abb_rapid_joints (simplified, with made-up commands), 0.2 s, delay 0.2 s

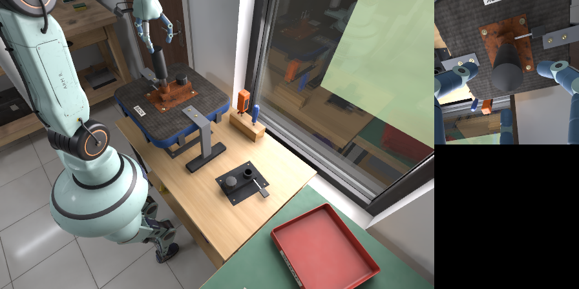R joints -25 -1 97 -2 80 -19, 362 161 497, -1 0 -100, 71 70 -1, 82, tips 0 -47 147, 43 25 147, -43 25 147. Torso joints 316. Base. Camera 12 -586 916, 40 46 -79, 75 -66 0
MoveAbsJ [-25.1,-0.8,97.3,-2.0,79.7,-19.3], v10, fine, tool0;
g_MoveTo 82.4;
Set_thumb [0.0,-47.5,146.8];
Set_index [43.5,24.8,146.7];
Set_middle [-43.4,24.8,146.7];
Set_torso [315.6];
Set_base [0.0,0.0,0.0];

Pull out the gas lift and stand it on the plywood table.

MoveAbsJ [-24.9,0.4,104.8,-2.1,70.9,-19.3], v150, fine, tool0;
g_MoveTo 62.7;
Set_thumb [0.0,-40.0,146.7];
Set_index [35.4,20.5,146.7];
Set_middle [-35.4,20.4,146.7];
Set_base [0.0,-0.1,0.0];
